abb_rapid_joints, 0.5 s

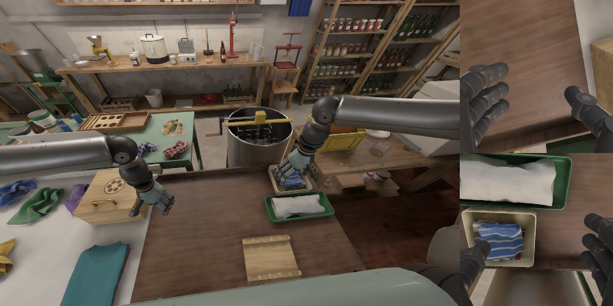R joints 111 56 -119 112 -74 6 46, 479 -313 243, 0 1 -100, -14 99 1, 99, tips 0 -60 145, 23 58 147, 0 57 147, -23 57 147. L joints 97 49 -114 118 -73 -5 45, 441 249 176, -1 2 -100, 38 93 2, 60, tips 0 40 145, 23 -37 147, 0 -37 147, -23 -38 147. Torso joints 850. Base. Camera 135 -9 777, 68 -8 -73, -11 -99 0
T_ROB_R: MoveAbsJ [110.6,55.9,-119.3,112.3,-74.0,6.3,46.4], vmax, fine, tool0;
T_ROB_R: g_MoveTo 99.5;
T_ROB_R: Set_thumb [0.0,-59.8,145.1];
T_ROB_R: Set_index [23.0,57.5,147.0];
T_ROB_R: Set_middle [0.0,57.4,147.0];
T_ROB_R: Set_ring [-23.0,57.4,147.1];
T_ROB_L: MoveAbsJ [96.6,49.0,-113.9,117.7,-72.5,-5.2,44.9], vmax, fine, tool0;
T_ROB_L: g_MoveTo 59.9;
T_ROB_L: Set_thumb [0.0,40.2,145.4];
T_ROB_L: Set_index [23.0,-37.5,146.8];
T_ROB_L: Set_middle [0.0,-37.4,146.6];
T_ROB_L: Set_ring [-23.0,-37.6,146.6];
Set_torso [849.7];
Set_base [0.0,0.0,0.0];

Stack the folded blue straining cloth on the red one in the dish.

T_ROB_R: MoveAbsJ [112.7,57.5,-117.9,123.5,-76.4,5.1,53.4], vmax, fine, tool0;
T_ROB_R: g_MoveTo 99.7;
T_ROB_R: Set_thumb [0.0,-60.1,145.1];
T_ROB_R: Set_index [23.0,57.9,147.0];
T_ROB_R: Set_middle [0.0,57.8,147.0];
T_ROB_R: Set_ring [-23.0,57.8,147.1];
T_ROB_L: MoveAbsJ [96.6,49.0,-113.9,117.6,-72.5,-5.2,44.9], vmax, fine, tool0;
T_ROB_L: Set_thumb [0.0,39.2,145.4];
T_ROB_L: Set_index [23.0,-37.9,146.9];
T_ROB_L: Set_middle [0.0,-37.8,146.6];
T_ROB_L: Set_ring [-23.0,-38.0,146.6];
Set_base [0.2,-0.1,0.0];
